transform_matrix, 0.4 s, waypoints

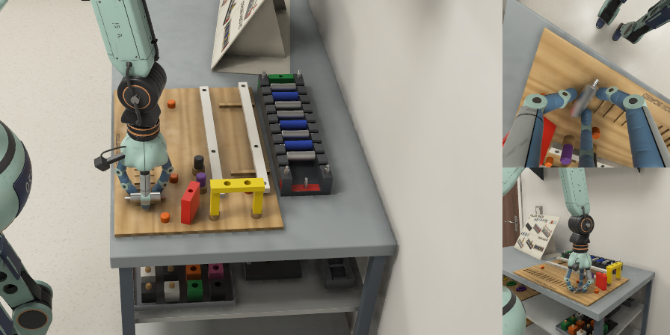R 337 -76 885, 0 0 -100, -2 100 0, 33, tips 0 -24 146, 21 13 147, -21 12 147. Base. Camera 340 -1303 1951, 13 77 -63, 99 -11 6
matrix: -1.000 -0.020 0.000 0.337 -0.020 1.000 -0.001 -0.076 0.000 -0.001 -1.000 0.885; gripper: 0.033; thumb: 0.000 -0.024 0.146; index: 0.021 0.013 0.147; middle: -0.021 0.012 0.147
base: 0.000 0.000 0.000

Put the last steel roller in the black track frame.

gripper: 0.007; thumb: 0.000 -0.015 0.144; index: 0.008 0.005 0.141; middle: -0.010 0.005 0.142
